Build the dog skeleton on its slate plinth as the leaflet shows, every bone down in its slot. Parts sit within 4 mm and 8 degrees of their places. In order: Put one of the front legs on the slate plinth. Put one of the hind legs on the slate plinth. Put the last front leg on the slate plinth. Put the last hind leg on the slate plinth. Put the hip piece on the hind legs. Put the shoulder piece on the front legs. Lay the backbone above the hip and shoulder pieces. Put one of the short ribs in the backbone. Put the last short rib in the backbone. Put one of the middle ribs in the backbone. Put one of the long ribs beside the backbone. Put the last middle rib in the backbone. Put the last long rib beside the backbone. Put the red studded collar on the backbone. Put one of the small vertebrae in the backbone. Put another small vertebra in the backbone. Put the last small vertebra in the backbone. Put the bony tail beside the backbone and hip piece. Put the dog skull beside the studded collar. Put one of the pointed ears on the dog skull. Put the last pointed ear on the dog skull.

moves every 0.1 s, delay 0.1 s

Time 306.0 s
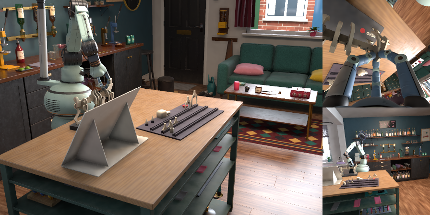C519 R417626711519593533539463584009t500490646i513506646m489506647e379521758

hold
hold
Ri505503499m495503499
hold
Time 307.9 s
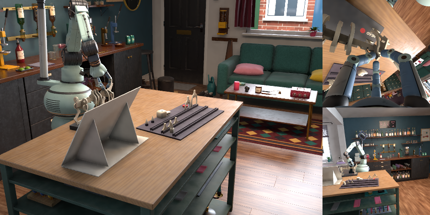C519 R417624711519593533539463584018t500490646i518510646m482510647e378520760

R513481502497496499500
R523487504495493499500
R534497506492490499500
R544504507490487498500
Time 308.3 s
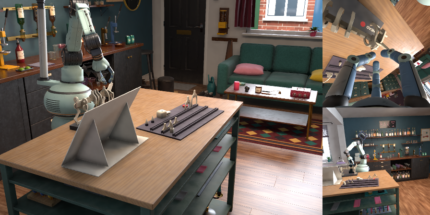C519 R424617712518594528532467589018t500490646i518510646m482510647e381519765

R547507508489486497500
R547508508489486497500
R548508508489486497500
R548508508488486496500
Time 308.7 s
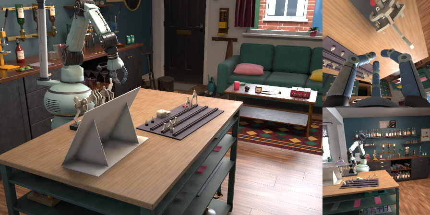C519 R442620715516597518514480597018t500490646i518510646m482510647e388520767

R548508509488486496500
R546507509489487497500
R545508508489487497500
R546508507489486497500
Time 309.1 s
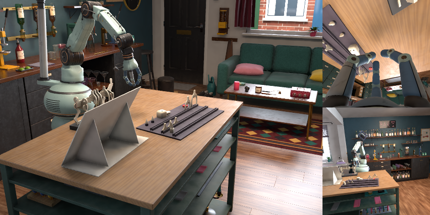C519 R465623719518598503490498600018t500490646i518510646m482510647e400525772

R545508508489486497500
R545508508489486497500
R545508508489487496500
R545508507489487496500
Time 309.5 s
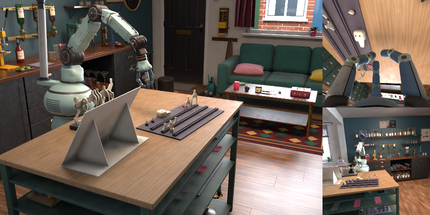C519 R485627721522597491470515594018t500490646i518510646m482510647e409531774

R546508508489486497500
R546508508489486497500
R546509508489486497500
R547509507489486496500
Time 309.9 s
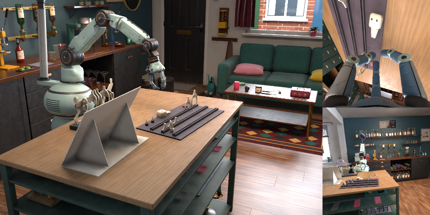C519 R503630724527594482454529584018t500490646i518510646m482510647e417537776

R547509507489486496500
R547509508489486497500
R547509508488486497500
R544510507489487496500
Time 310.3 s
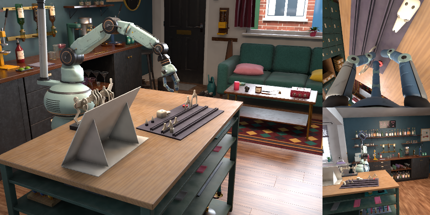C519 R524633727536590474439544567018t500490646i518510646m482510647e427548778

R536513505491489497500
R526514504494492498500
R515512501496495498500
R506509500
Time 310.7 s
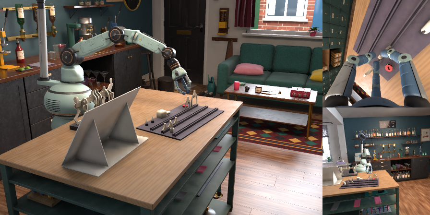C519 R541639730544584468431554548018t500490646i518510646m482510647e435563779

R501505500
hold
hold
hold
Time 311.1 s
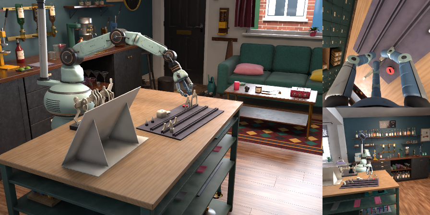C519 R541641730545583468431555547018t500490646i518510646m482510647e435564779

Rt500494499
hold
Rt500494499
Rt500493499
Rt500491500
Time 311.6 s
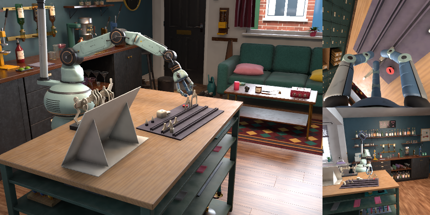C519 R541641730545583468431555547022t500484645i518510646m482510647e435564779

Rt500490501
Rt500489501
Rt500488501
hold
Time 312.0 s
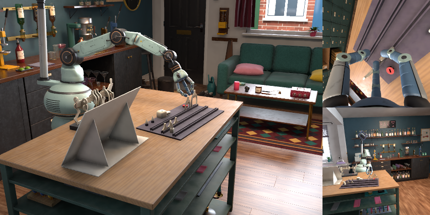C519 R541641730545583468431555547031t500472646i518510646m482510647e435564779

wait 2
Rt500499500
hold
R500502502
R500504503501500500500
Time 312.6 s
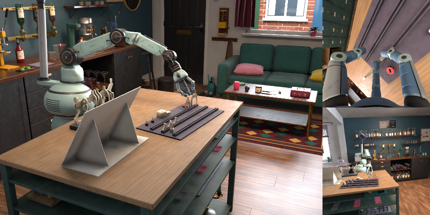C519 R541641730545583468431555547036t500464646i518510646m482510647e435564779

R500508503
R500512501
R500511501500500499500
R499507500
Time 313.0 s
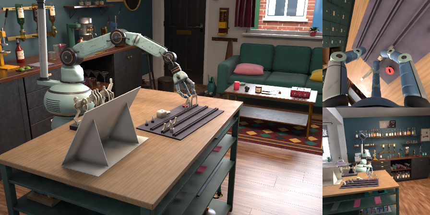C519 R541644731545584469431555548036t500464646i518510646m482510647e436565779

hold
hold
hold
Ri495498500m505498500
hold
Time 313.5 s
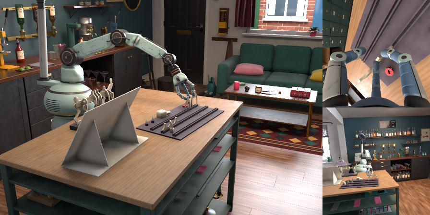C519 R541646731546583469432555548035t500464646i518510646m482510647e436565779

Ri495497500m505497500
Ri496498500m504498500
hold
Ri497498500m503499499
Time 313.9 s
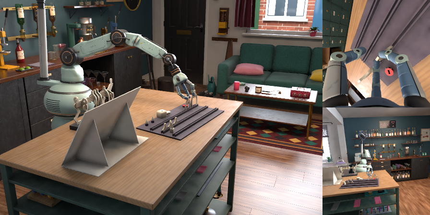C519 R541646731546583469432555548028t500464646i513508647m486507647e436565779

Ri496498500m505498499
Ri495497499m506498498
Ri494498499m507498498
Ri493498497m508498497
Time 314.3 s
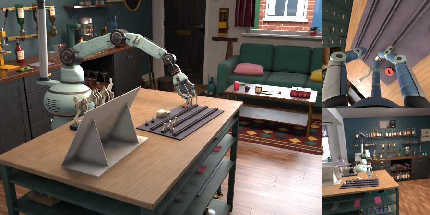C519 R541646731546583469432555548026t500464646i513506648m487506647e436565779

Ri493499496m509499496
hold
hold
R500496500
R500491500
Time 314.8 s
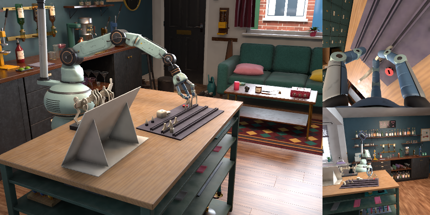C519 R541646731546583469432555548026t500464646i513506647m488506647e436564779

R500483500
R498477500500501500500
R491474498500503500500
R482476496500506501500
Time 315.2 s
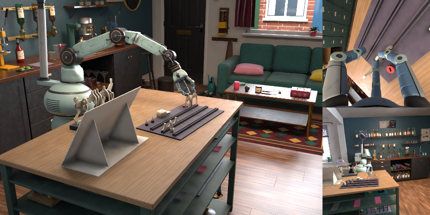C519 R540638731545583468432555549026t500464646i513506647m489506647e434559780

R469479494500510500500
R458483492500513500500
R452485490500515501500
R450486488500517501500
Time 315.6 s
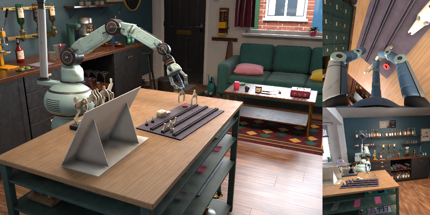C519 R528630728541583463439556557026t500464646i513506647m489506647e427547782

R449487488500517501500
R449487489500517501500
R450487489500517501500
R450487488500517501500
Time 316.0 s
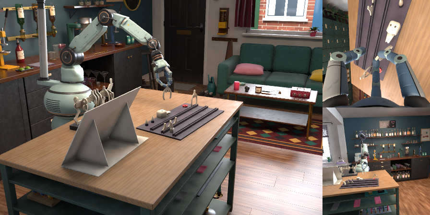C519 R503624723530583453457555571026t500464646i513506647m489506647e414531785

R451488489500516501500
R452488489500516501500
R452488489500516501500
R451487489500517501500
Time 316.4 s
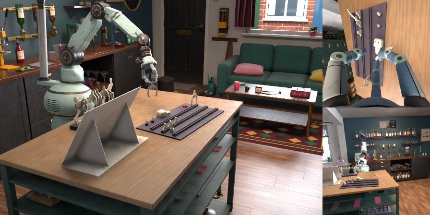C519 R482618718518583448475555580026t500464646i513506647m489506647e404522787

R452487489500517500500
R451488488500516500500
R452488488501516501500
R451487488501517501500
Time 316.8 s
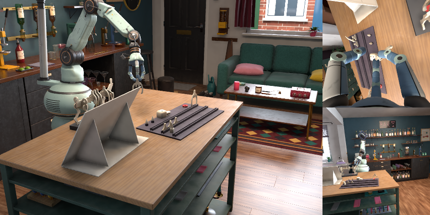C519 R463614714507583445493555583026t500464646i513506647m489506647e396517788

R450487488500517501500
R451487489500516501500
R451487489500517501500
R450487488500517501500
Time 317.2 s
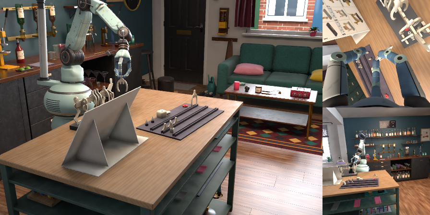C519 R441608709494584446513554583026t500464646i513506647m489506647e386512790

R450488488500516501500
R453490488500515501500
R462497491500513501500
R474504494500510501500
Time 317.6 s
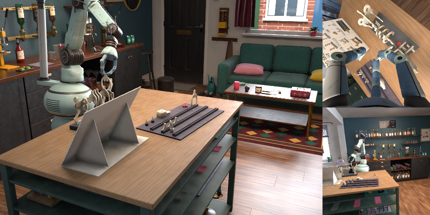C519 R417603704480584450534554577026t500464646i513506647m489506647e377509791

R486508496
R495508498500502500500
R499505500
hold
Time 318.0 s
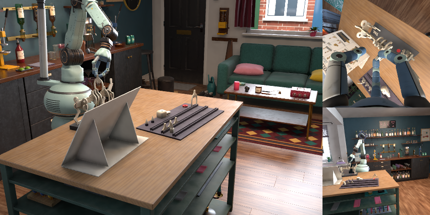C519 R412606702476584452539554575026t500464646i513506647m489506647e378509789

hold
R501500500
hold
hold
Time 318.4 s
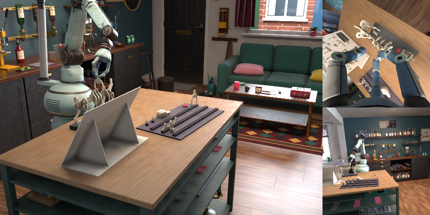C519 R412606702476584452539554575026t500464646i513506647m489506647e378510789

hold
R502505500500500502500
R503512500499501503500
R503522500
R501528500
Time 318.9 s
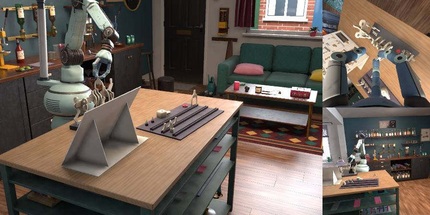C519 R413608703474583451538555574026t500464646i513506647m489506647e380510788

R500524500
R500517500
R500511501
R500510501
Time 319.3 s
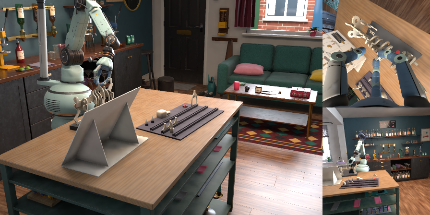C519 R413619702473583451538556574026t500464646i513506647m489506647e385513783

R500510500
R500512500
R500510500
R500506500
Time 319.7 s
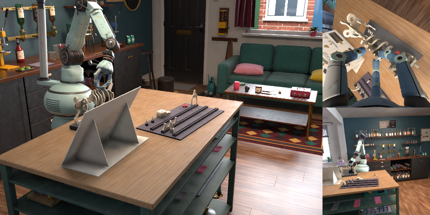C519 R413624703473583451538556574026t500464646i513506647m489506647e387514782

hold
hold
hold
Ri505503499m495503499
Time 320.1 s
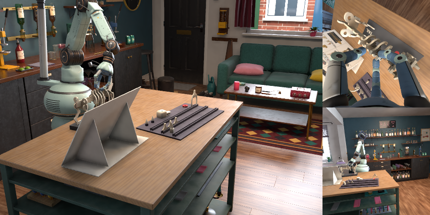C519 R413625703474583451538556574026t500464646i513506647m489506647e387514781

hold
hold
Ri505503500m494503500
Ri502502501m496502501
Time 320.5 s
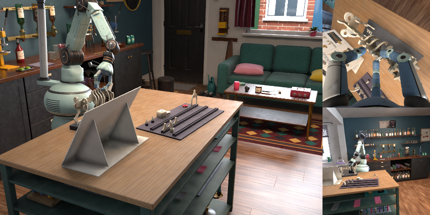C519 R413625703474583451538556574033t500464646i518509646m484509646e387514781

Ri500501501m498502501
Ri499501501
hold
hold
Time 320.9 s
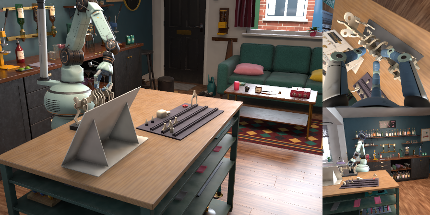C519 R413625703474583451538556574036t500464646i519510647m481511646e387514781

hold
hold
hold
R500496500
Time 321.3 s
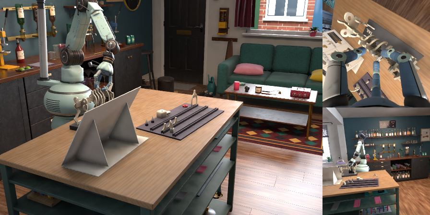C519 R413625703474583451538556574036t500464646i518511647m482511646e387514781

R500492500
R502486500
R506481502500498500500
R515483505500495500500
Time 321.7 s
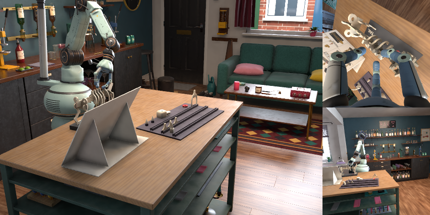C519 R414620703474583451538556574036t500464646i518511647m482511646e385513783

R525488509499492500500
R536496512499489500500
R545502515498487499500
R548505516498486499500
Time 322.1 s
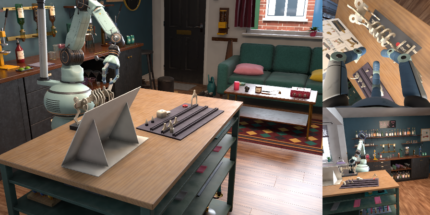C519 R429616708482582446526557578036t500464646i518511647m482511646e387513787

R549505516499485499500
R548505516499485499500
R549506517499485499500
R548506516498485499500
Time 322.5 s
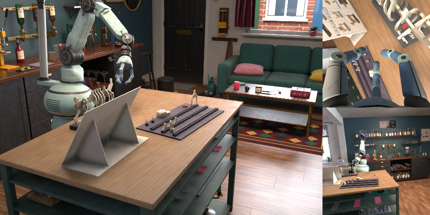C519 R450618715495581442509559581036t500464646i518511647m482511646e395516789

R548506516498485499500
R547505515499485499500
R546505515499485499500
R546505515499486499500
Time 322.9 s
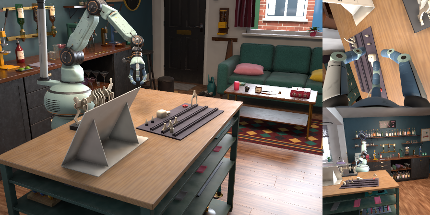C519 R471621721509580440491561579036t500464646i518511647m482511646e403521791

R546505515499486499500
R546505516498485499500
R547505516498485498500
R546505515499486498500
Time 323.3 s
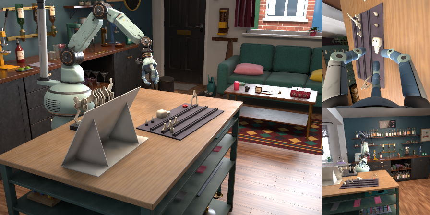C519 R489622727520578441477562575036t500464646i518511647m482511646e409525792

R546505514499486499500
R546505514498486499500
R548505516498485499500
R547505516499485499500
